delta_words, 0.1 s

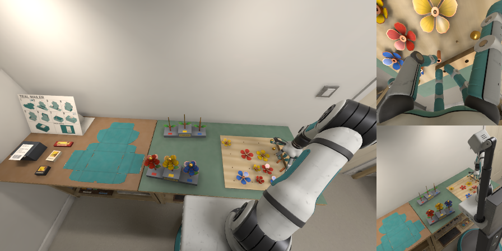R 599 813 420, 0 100 0, 100 0 -1, 23, tips 0 -20 146, 110 -35 132, 11 16 147, -11 15 147, -110 -35 132. Base. Camera 895, 0 76 65, 100 0 0

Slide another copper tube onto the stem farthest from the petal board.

R left 2 away 1t500500500i504499496m500500500r500500500l497499497 B500500500
